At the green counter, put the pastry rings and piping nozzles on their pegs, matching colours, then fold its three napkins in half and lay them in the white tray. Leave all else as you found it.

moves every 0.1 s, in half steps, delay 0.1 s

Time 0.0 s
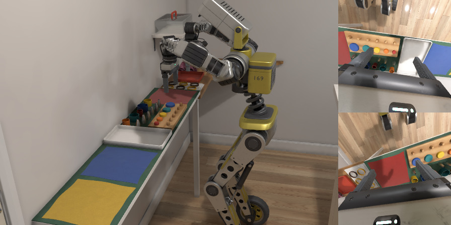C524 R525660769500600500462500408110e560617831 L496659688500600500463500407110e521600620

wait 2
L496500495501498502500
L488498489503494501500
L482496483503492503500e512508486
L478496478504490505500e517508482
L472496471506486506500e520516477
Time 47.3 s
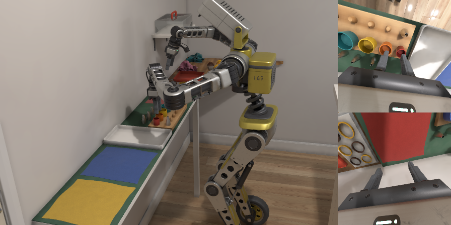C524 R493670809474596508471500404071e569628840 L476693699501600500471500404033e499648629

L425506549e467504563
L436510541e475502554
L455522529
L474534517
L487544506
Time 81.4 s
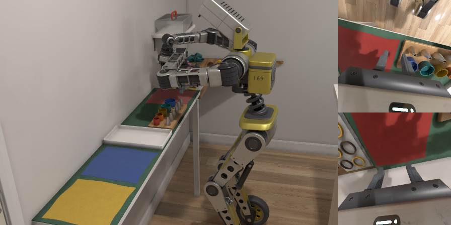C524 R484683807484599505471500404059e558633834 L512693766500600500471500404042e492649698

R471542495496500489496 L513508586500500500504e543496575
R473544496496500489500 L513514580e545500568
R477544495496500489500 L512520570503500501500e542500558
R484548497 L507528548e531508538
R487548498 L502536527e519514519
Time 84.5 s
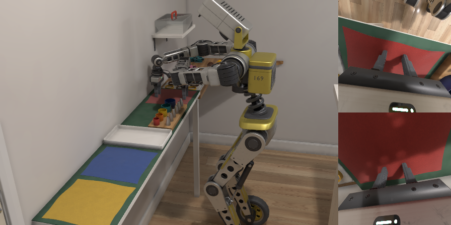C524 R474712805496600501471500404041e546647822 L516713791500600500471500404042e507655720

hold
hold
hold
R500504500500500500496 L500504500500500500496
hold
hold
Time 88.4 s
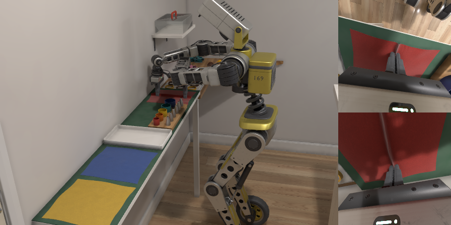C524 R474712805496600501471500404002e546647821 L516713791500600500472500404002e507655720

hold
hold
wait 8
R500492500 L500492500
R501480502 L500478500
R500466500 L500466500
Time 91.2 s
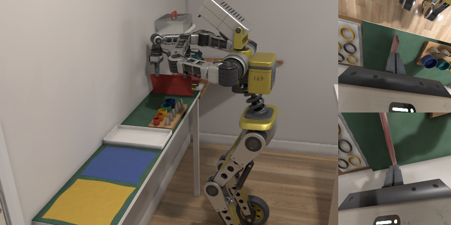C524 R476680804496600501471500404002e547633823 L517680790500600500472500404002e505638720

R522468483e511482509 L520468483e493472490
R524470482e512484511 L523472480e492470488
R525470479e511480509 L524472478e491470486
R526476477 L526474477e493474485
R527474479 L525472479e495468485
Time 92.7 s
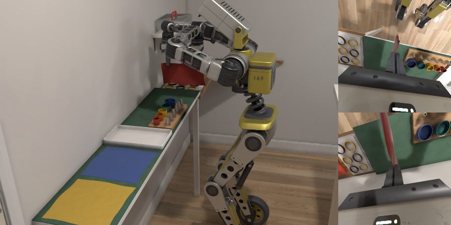C524 R493660790496600501471500404002e554621828 L534660776500600500472500404002e502617712

hold
hold
hold
hold
hold
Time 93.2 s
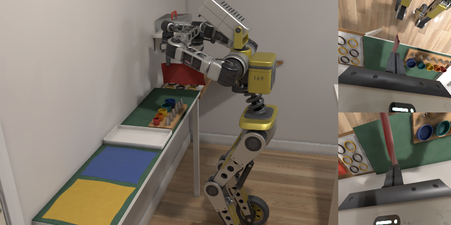C524 R493660790496600501471500404002e554621828 L534660776500600500472500404002e502617712

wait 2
B500500502
B500500506
B500500513
B500500520
R497500499 B500500527
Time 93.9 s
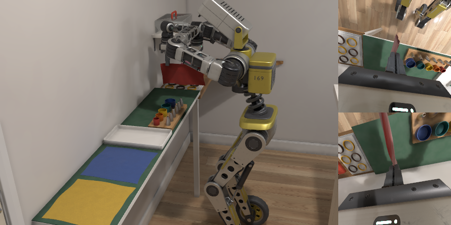C524 R491661788496600501473500404002e552621827 L533661775500600500473500404002e503617710

R497500499500498500500 B500500533
L499500498 B500500540
B500500546
B500500551
B500500556
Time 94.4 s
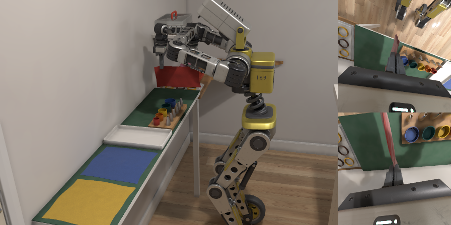C524 R482661774496600501487500401002e537621820 L525661766500600500487500401002e504617698

B500500562
R499500498 B500500567
B500500570
B500500574
B500500577
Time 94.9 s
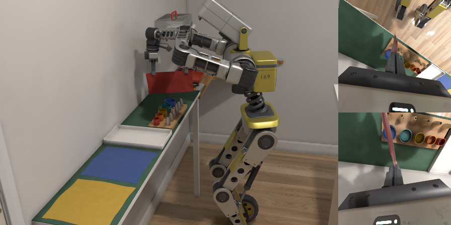C524 R473661749496600500508500400002e514621804 L517661751500600500508500400002e511617677

L499500498 B500500580
B500500581
B500500583
B500500584
R502498499 B500500585
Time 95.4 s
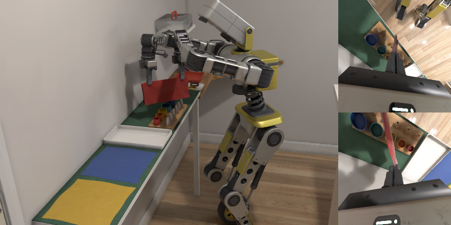C524 R469661708496600498540500408002e492621776 L510661724500600500540500408002e527617654

B500500584
B500500583
R500500500 B500500582
B500500580
B500500577
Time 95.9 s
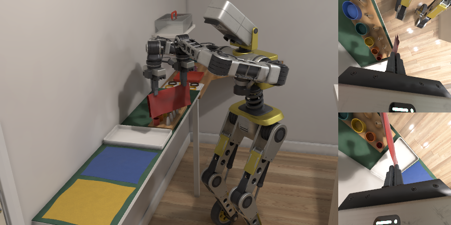C524 R479660670497600497567500426002e479621741 L512661697500600500567500425002e550617637

B500500574
B500500571
B500500567
B500500562
B500500557
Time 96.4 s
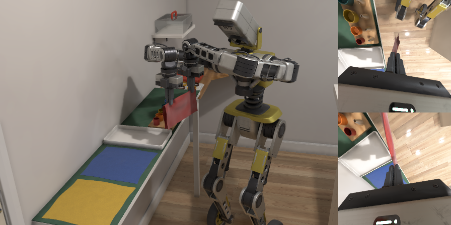C524 R496660640498600497585500447002e477621709 L521661676500600500585500447002e574617628

R498500501 B500500552
L499500503 B500500546
B500500540
B500500534
B500500528
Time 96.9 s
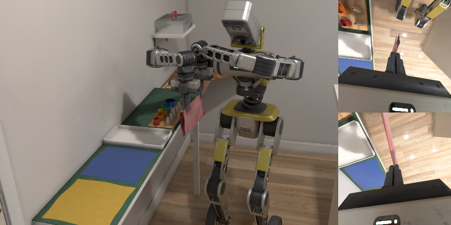C524 R512660623498600496593500464002e480621687 L530661663500600500593500464002e591617626

R499500503 B500500521
B500500514
B500500507
hold
hold
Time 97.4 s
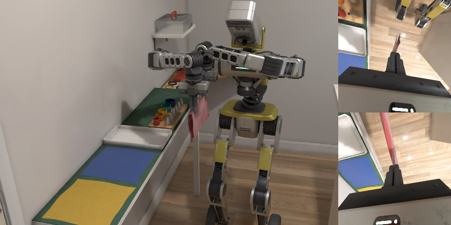C524 R519660618499600496596500471002e482621680 L534661659500600500596500470002e597617627

hold
hold
hold
hold
hold
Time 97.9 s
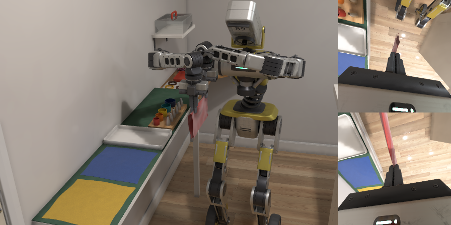C524 R519660618499600496596500470002e482621680 L534661659500600500595500470002e597617627

hold
hold
hold
hold
hold
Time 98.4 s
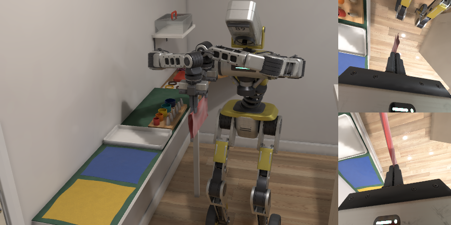C524 R519660618499600496596500471002e482621680 L534661659500600500595500470002e597617627

B502500501
B508500501
B517500502
B525500503
B533500503
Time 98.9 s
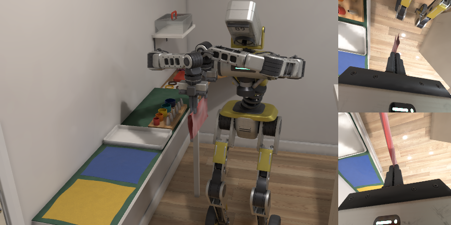C524 R518660615499600496596500471002e481621676 L533660656500600500596500471002e596617623

B540500504
B547500505
B553500506
B558501506
B563501507
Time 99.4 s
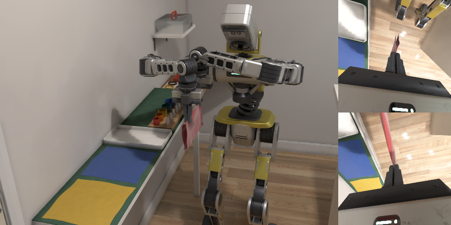C524 R511660592499600496596500472002e473621653 L525660634500600500596500472002e589617602

B566500507
B569500507
B570500507
B570501508
B570501508
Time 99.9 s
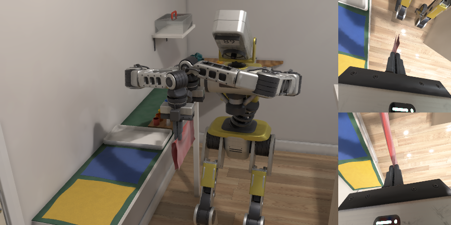C524 R501660556499600496597500475002e461621616 L513661598500600500597500475002e578617569

B569501507
B567500507
B563500507
B558500506
B553500506
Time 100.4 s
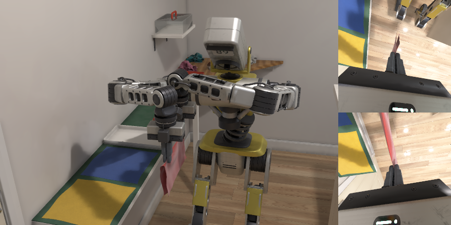C524 R491661519499600496597500478002e450621578 L503661561500600500597500478002e569617534

B548500505
B542501504
B534501504
B526500503
B518500502
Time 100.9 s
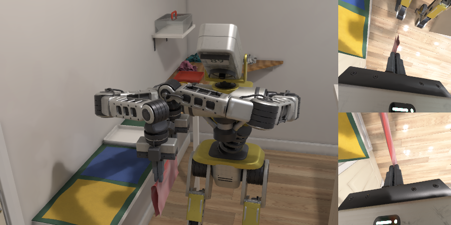C524 R486661496499600496598500479002e444621553 L497661538500600500598500479002e563617511

B510500501
B503500499
B500500494
B500500488
B500500481
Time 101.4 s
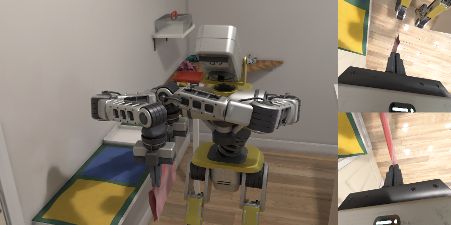C524 R484660490499600496598500479002e442621548 L495661532500600500598500479002e561617506

B500500474
B500500467
R498500501 B501500461
R498500501 L498500501 B501500456
B500500450
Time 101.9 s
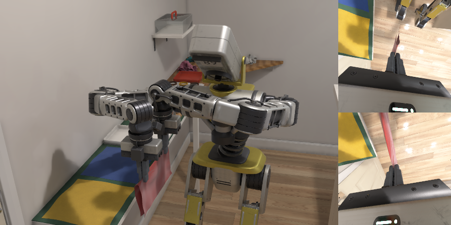C524 R473660497499600496595500469002e437621560 L488661538500600500595500469002e551617505

B500500444
B500500439
R498500501 B500500434
B500500430
L501500502 B500500427
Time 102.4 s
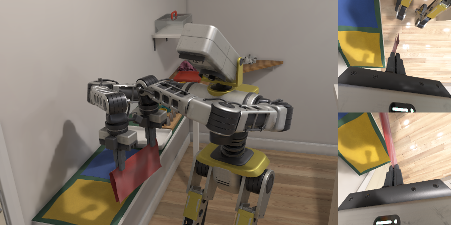C524 R453660516498600496586500449002e432621585 L477661553500600500586500449002e532617507

B500500424
B500500421
B500500419
B500500417
B500500416
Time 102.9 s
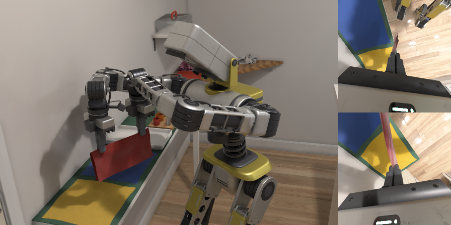C524 R434660547497600497568500426002e434621619 L468661575500600500568500426002e506617515

B500500415
B500500416
B500500417
B500500418
B500500419
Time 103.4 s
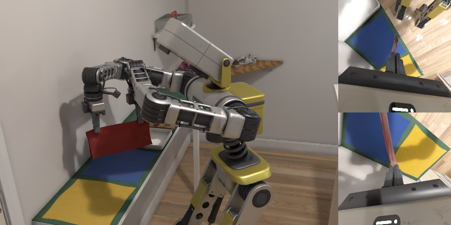C524 R425660582496600498544500410002e447621654 L465661599500600500544500410002e483617533

B500500422
B500500425
B500500428
B500500432
B500500436
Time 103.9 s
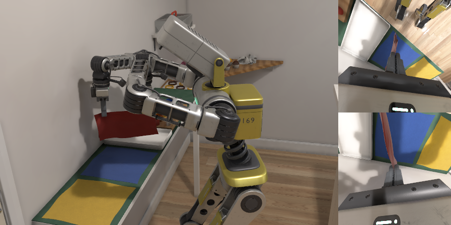C524 R427660622496600499513500401002e468621681 L471661626500600500513500401002e468617554

B500500441
B500500446
B500500452
R499500498 B500500458
B500500464
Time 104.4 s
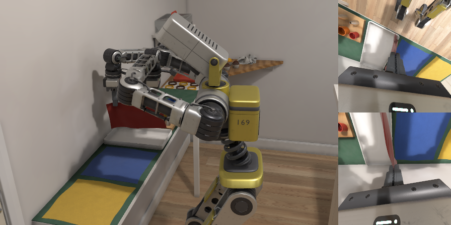C524 R435660646496600500493500400002e489621696 L479661641500600500493500400002e461617573

B500500470
B500500476
B500500483
R499500498 L497500499 B500500490
hold
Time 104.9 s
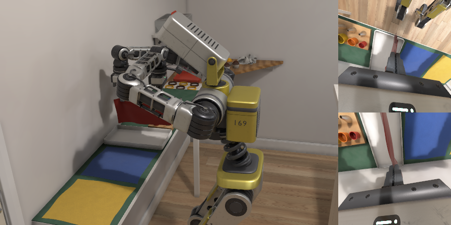C524 R442660659496600501481500402002e500621702 L484661648500600500481500402002e459617582

L499500498
hold
hold
hold
hold
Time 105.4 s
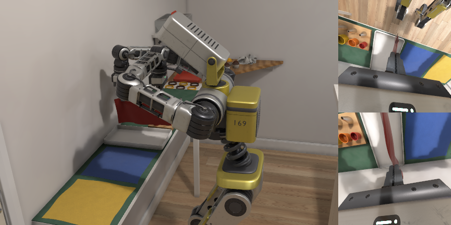C524 R442660660496600501480500402002e500621702 L485661649500600500480500402002e459617582

hold
hold
hold
hold
hold
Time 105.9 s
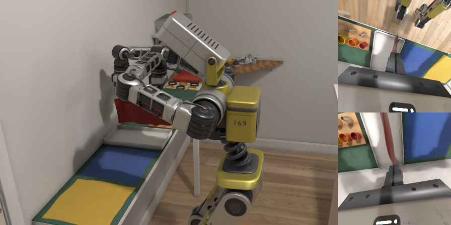C524 R442660660496600501480500402002e500621702 L485661649500600500480500402002e459617582

hold
hold
hold
hold
hold
